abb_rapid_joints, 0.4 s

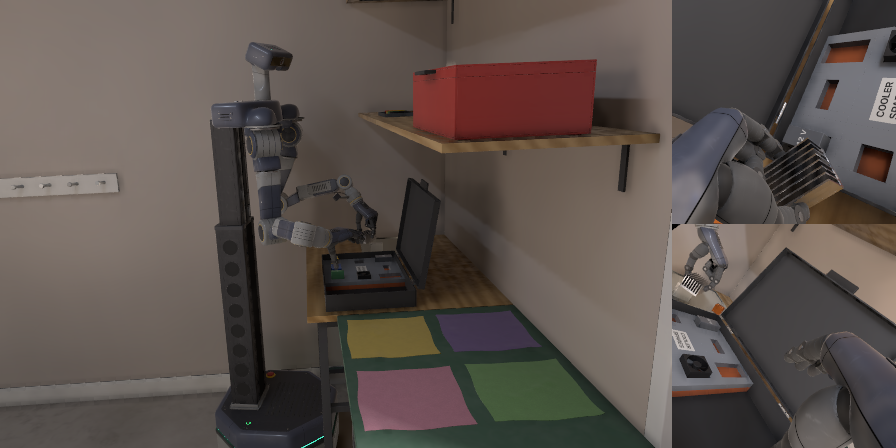R joints 57 9 1 89 70 -115 -92, 354 -302 203, 29 44 -85, 47 70 53, 96, tips 15 -12 123, 21 106 124, 4 106 125, -13 107 122, -28 104 102. L joints 5 -10 1 110 21 -70 -37, 393 163 136, 0 1 -100, -87 50 0, 25, tips 15 -19 124, 15 -73 125, 6 -45 62, -10 -43 56, -22 -42 51. Torso joints 740. Base. Camera 544 -1938 721, -13 96 -25, 99 12 -4
T_ROB_R: MoveAbsJ [57.0,8.7,0.8,88.6,70.1,-115.1,-91.7], vmax, fine, tool0;
T_ROB_R: g_MoveTo 96.0;
T_ROB_R: Set_thumb [14.9,-12.0,123.1];
T_ROB_R: Set_index [21.1,105.7,124.2];
T_ROB_R: Set_middle [4.0,106.3,125.3];
T_ROB_R: Set_ring [-12.5,106.7,121.6];
T_ROB_R: Set_little [-28.1,104.4,102.2];
T_ROB_L: MoveAbsJ [4.8,-9.5,0.6,110.4,21.4,-70.5,-37.2], vmax, fine, tool0;
T_ROB_L: g_MoveTo 25.4;
T_ROB_L: Set_thumb [15.3,-18.6,124.2];
T_ROB_L: Set_index [15.1,-72.9,125.3];
T_ROB_L: Set_middle [6.5,-45.0,62.4];
T_ROB_L: Set_ring [-9.9,-43.1,55.7];
T_ROB_L: Set_little [-21.9,-41.7,50.5];
Set_torso [739.9];
Set_base [0.0,0.0,0.0];

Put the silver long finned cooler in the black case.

T_ROB_L: MoveAbsJ [0.6,-1.9,-3.0,103.9,24.5,-74.4,-43.6], vmax, fine, tool0;
T_ROB_L: g_MoveTo 10.1;
T_ROB_L: Set_thumb [16.3,-37.2,120.2];
T_ROB_L: Set_index [17.5,-54.0,120.3];
T_ROB_L: Set_middle [6.5,-45.0,62.3];
T_ROB_L: Set_ring [-10.0,-43.3,55.6];
T_ROB_L: Set_little [-21.3,-40.9,51.2];
